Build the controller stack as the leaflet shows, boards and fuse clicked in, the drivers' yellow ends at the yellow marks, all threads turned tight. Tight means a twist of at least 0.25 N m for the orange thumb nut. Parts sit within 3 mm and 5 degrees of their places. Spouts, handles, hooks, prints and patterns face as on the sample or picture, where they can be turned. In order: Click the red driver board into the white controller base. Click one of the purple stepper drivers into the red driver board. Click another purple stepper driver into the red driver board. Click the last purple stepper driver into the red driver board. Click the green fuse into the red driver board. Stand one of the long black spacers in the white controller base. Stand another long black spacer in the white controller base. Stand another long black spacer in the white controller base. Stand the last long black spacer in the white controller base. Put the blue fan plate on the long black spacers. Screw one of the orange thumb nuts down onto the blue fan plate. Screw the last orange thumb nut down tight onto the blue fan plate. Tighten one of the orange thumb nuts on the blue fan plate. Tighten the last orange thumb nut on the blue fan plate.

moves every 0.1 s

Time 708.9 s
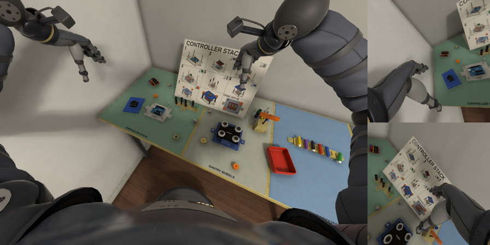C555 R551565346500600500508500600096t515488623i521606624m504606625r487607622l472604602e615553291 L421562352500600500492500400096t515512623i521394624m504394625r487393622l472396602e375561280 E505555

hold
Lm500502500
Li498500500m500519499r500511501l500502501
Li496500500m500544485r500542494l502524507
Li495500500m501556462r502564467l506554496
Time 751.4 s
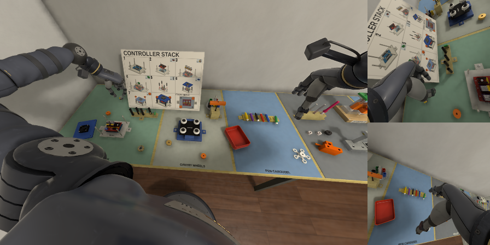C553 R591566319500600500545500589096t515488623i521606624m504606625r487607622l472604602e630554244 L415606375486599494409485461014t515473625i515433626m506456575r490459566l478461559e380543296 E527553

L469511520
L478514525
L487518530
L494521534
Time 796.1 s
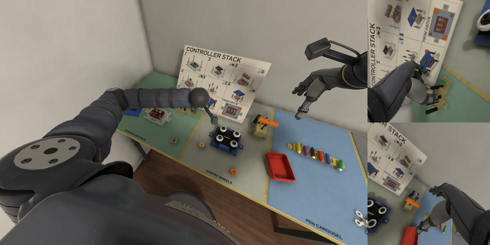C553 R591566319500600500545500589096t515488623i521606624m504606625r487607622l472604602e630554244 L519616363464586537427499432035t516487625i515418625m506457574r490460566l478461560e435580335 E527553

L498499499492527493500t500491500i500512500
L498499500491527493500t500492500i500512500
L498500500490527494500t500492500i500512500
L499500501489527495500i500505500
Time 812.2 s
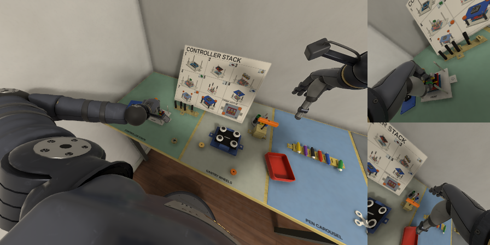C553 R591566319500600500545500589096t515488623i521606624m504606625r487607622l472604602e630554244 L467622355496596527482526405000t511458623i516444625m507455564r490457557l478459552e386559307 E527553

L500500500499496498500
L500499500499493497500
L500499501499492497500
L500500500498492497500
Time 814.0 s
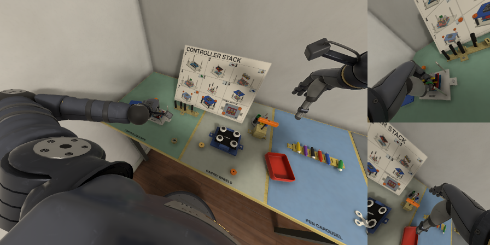C553 R591566319500600500545500589096t515488623i521606624m504606625r487607622l472604602e630554244 L467622355498597524495524403000t511458623i516444625m507455564r490457557l478459552e388561308 E527553

L500501500
L500502500
hold
L500502500
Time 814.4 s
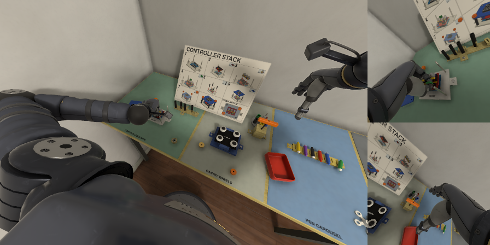C553 R591566319500600500545500589096t515488623i521606624m504606625r487607622l472604602e630554244 L467622355498597524494524403000t511458623i516444625m507455564r490457557l478459552e388561308 E527553

hold
hold
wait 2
L500501500
hold
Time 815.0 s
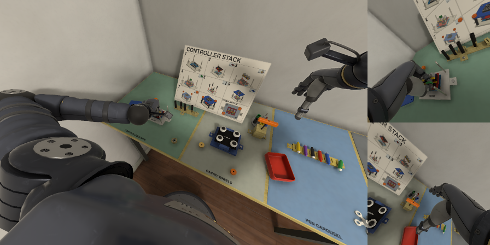C553 R591566319500600500545500589096t515488623i521606624m504606625r487607622l472604602e630554244 L467622355498597524494524403000t511458623i516444625m507455564r490457557l478459552e388561308 E527553

L501501500
L501501499t503494498i501505498
L500501499500500499500
L500502500499500498500
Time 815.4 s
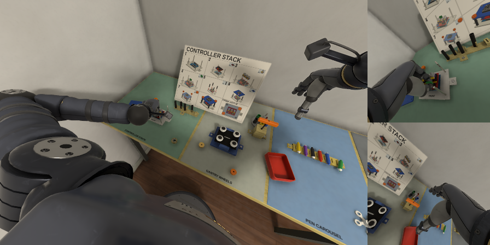C553 R591566319500600500545500589096t515488623i521606624m504606625r487607622l472604602e630554244 L467622355499597524495524403000t512457623i517444625m507455564r490457557l478459552e388561308 E527553

L500502500499500497500
L499502501499500498500
L500502501499500499500
L500501501
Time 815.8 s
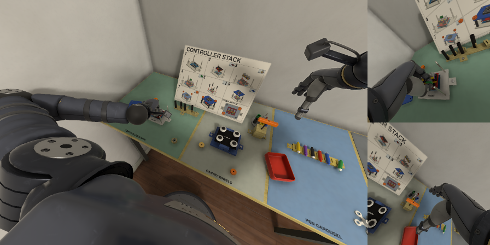C553 R591566319500600500545500589096t515488623i521606624m504606625r487607622l472604602e630554244 L467622355502597523495523403000t512457623i517444625m507455564r490457557l478459552e387560308 E527553

hold
hold
hold
L499501501499500498500
L499501501497500495500
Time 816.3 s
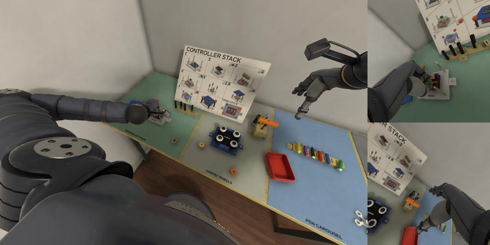C553 R591566319500600500545500589096t515488623i521606624m504606625r487607622l472604602e630554244 L467622355502597523495523403000t512457623i517444625m507455564r490457557l478459552e387560307 E527553

L499501501497500494500
L499501501497500494500
L499501501497500494500
L499501501497500495500
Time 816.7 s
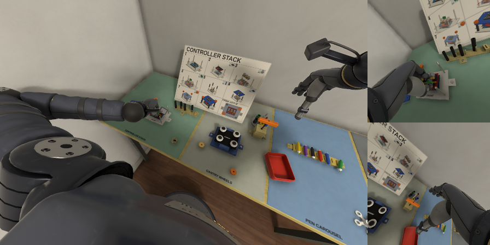C553 R591566319500600500545500589096t515488623i521606624m504606625r487607622l472604602e630554244 L467622355510598519497519402000t512457623i517444625m507455564r490457557l478459552e385556305 E527553

L499501501498500497500
hold
hold
hold
hold
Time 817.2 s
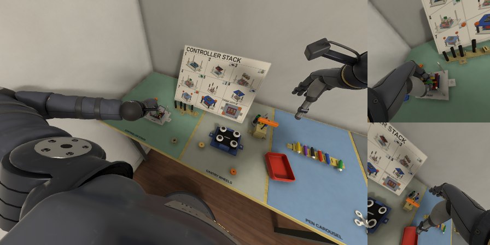C553 R591566319500600500545500589096t515488623i521606624m504606625r487607622l472604602e630554244 L467622355514598517498517402000t512457623i517444625m507455564r490457557l478459552e384555304 E527553

L500501500499501498500
L500501500498502497500
L500502500
L500502500
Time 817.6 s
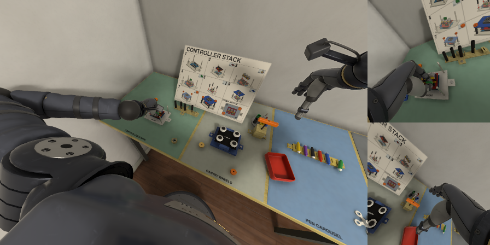C553 R591566319500600500545500589096t515488623i521606624m504606625r487607622l472604602e630554244 L467622355517597515497516401000t512457623i517444625m507455564r490457557l478459552e383554303 E527553

L500502500500500499500
hold
L500502500
hold
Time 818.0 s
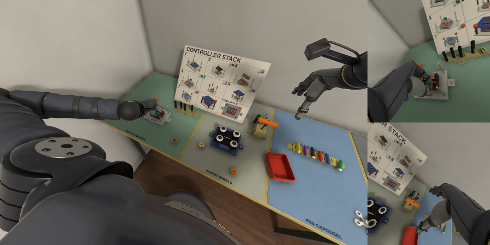C553 R591566319500600500545500589096t515488623i521606624m504606625r487607622l472604602e630554244 L466622355518597515497516401000t512457623i517444625m507455564r490457557l478459552e383553302 E527553

hold
hold
hold
L500500500
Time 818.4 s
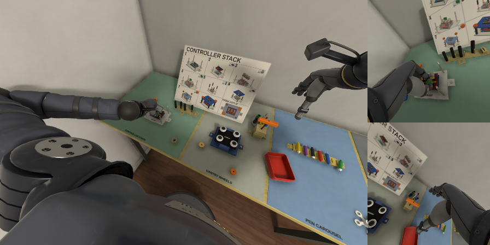C553 R591566319500600500545500589096t515488623i521606624m504606625r487607622l472604602e630554244 L466622355518597515497516401000t512457623i517444625m507455564r490457557l478459552e383553302 E527553

hold
hold
hold
L500500500
